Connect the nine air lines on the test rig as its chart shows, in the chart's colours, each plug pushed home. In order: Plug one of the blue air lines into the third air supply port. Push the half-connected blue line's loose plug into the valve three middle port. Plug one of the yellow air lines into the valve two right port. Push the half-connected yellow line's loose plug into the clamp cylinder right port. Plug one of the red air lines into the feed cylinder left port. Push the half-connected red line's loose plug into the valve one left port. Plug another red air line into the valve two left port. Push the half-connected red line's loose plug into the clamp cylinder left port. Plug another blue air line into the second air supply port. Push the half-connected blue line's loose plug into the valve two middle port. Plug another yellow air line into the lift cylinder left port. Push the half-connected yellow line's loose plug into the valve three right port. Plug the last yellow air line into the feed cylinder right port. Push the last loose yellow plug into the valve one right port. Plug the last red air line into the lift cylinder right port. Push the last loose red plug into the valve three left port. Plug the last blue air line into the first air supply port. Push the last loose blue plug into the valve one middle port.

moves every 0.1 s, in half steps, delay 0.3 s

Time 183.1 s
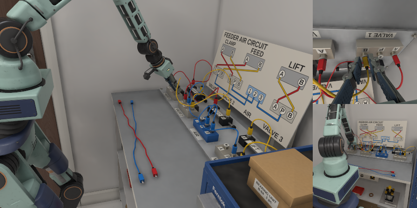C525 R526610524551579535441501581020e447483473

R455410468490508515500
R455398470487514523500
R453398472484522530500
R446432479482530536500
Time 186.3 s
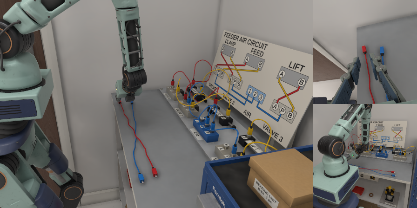C525 R462614496473562573594500535027e466485428

R474528565
R482532548500502500500
R488532531
R494520513
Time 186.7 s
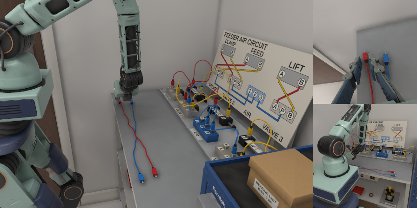C525 R458618507473562574594500534020e468489432

hold
hold
R500500500500500500480
hold
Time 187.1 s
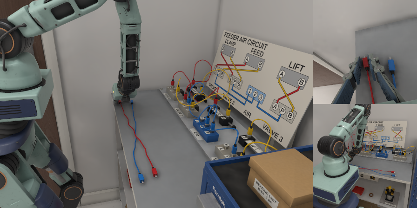C525 R456624513474562574594500534020e472496436

R500500500
hold
hold
hold
hold
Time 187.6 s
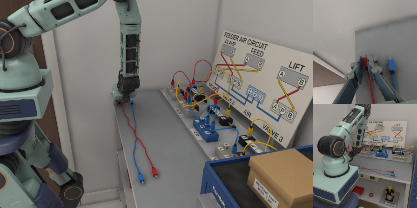C525 R456624513474562574594500534013e472496436

hold
R504470497498498500500
R511440491496496498500
R536428470489490495500
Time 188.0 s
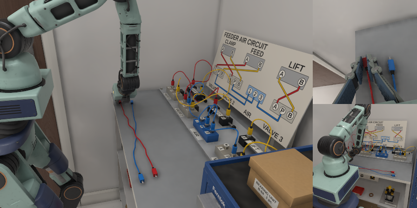C525 R456624513474562574594500534012e472496436

R564428449481484494500
R582434435475478491500
R587440432473476489500
R589442430473478487500
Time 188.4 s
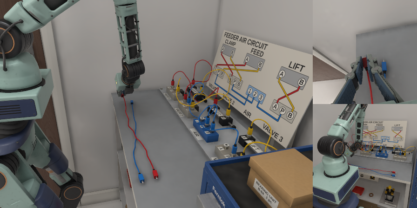C525 R462611508472567569592499538012e464484437

R593440427472476483500
R594440425472476483500
R596442425474476483500
R594450425474476481500
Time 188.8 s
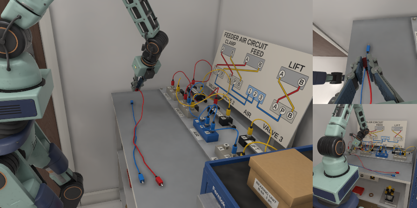C525 R481597493470582549585499553012e452471442

R596456423474476479500
R598462421477476477500
R599470417477476475500
R601476415477476473500
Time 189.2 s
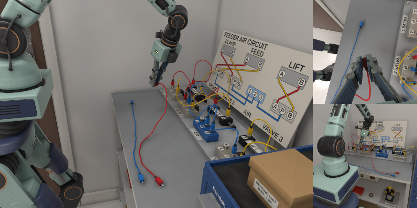C525 R501584477475593527574500568012e448468444

R603482416479476473500
R601492413481476474500
R601500411481476472500
R603502410481476470500
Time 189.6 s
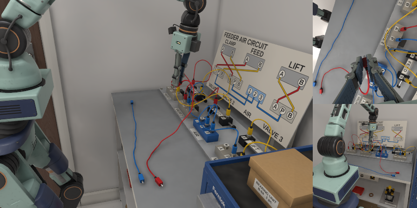C525 R523577459490599507560500580012e451470444

R605504412484476468500
R603506412486476468500
R601506411488476468500
R601506409488476468500
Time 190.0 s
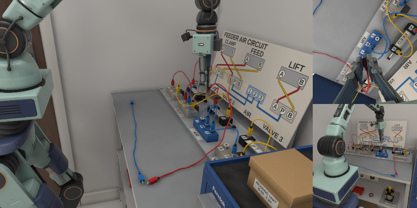C525 R545576439510599494545501589012e456474441

R601508411490478469500
R592524418492478467500
R584542423492480467500
R566560437493484471500
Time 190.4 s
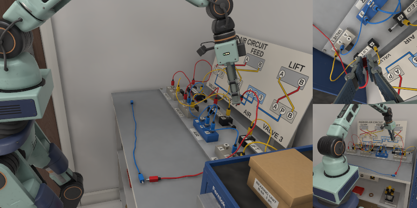C525 R565577422530595489531501595012e461479434

R550572452495488475500
R534572466496492479500
R521560478498496486500
R509532491499498492500
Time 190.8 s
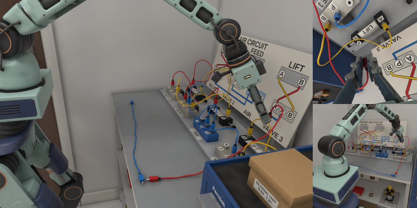C525 R583587405553584490516502599012e468487424

R502512498
R498502500
hold
hold
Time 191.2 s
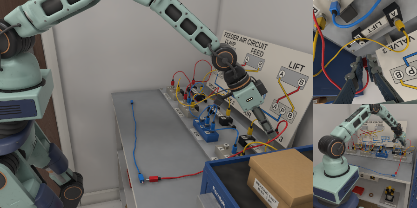C525 R588597401561579490513502599012e471495419

R500518500
R500534500
R500542500
R500538500
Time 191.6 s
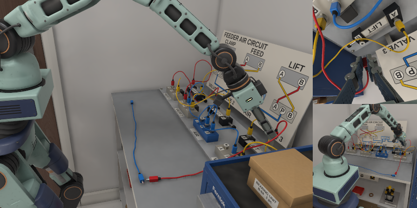C525 R587597401561579490513502599012e471495419

R500530500
R500522500
R500522500
R500526500
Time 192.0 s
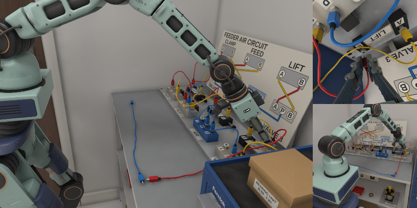C525 R587606401561579490513502599012e474499418

R500532500
R498540500500500502500
R500538500
R500532500
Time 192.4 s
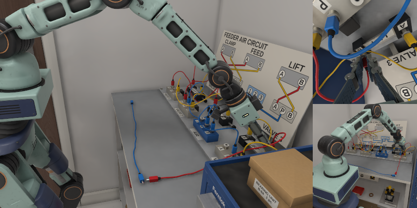C525 R587609401562578490513502599012e475502418

R500514500
R500500500
R500498500
hold
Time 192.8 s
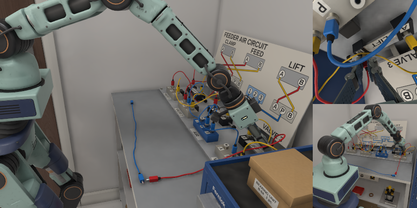C525 R587611401563577490513502599012e475503418

hold
hold
R498498500
hold
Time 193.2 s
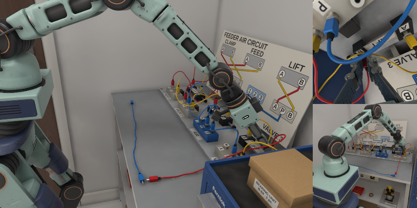C525 R587610401561579490513502599012e475503418

R498496500
hold
hold
R498496500500500500510
R498496500500500500508
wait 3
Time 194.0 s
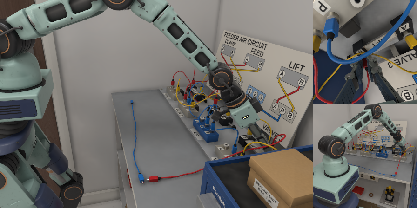C525 R587610401561579490513502599014e475503418

hold
R484478502500500502500
R465452506499500506500
R451422508501500510500
R442408509504500517500
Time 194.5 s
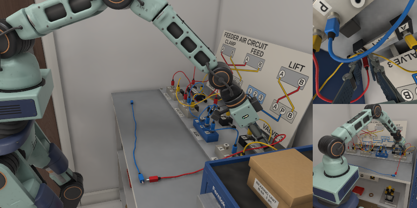C525 R587610401561579490513502599020e475502418

R445396507505498525500
R443396503506496533503
R424420495507490543500
R403454484506482551500
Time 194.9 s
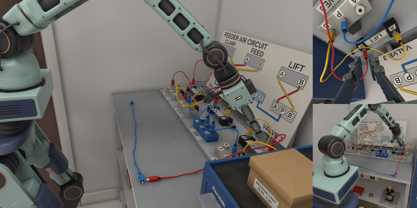C525 R577595403556583491513502599020e467487419

R394484479504478555500
R394506479502476553503
R398524480498476554500
R408534481496478552500
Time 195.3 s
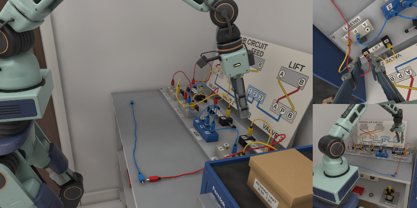C525 R561578402529596498505501600023e460478415

R417544484494480552500
R427548485492482549500
R447544490493486539500
R463534493494490530500
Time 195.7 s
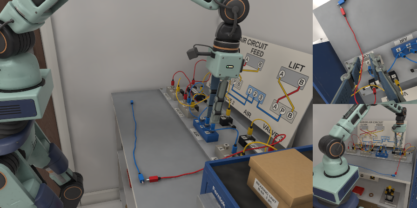C525 R539582397492600498488500599026e463482413

R480518496496496516500
hold
hold
hold
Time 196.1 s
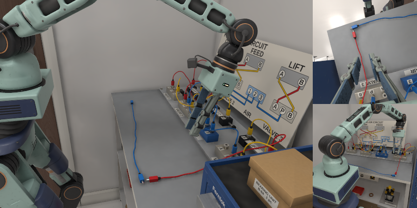C525 R528590395466594492478500598026e471495414

hold
hold
R502502500
hold
hold
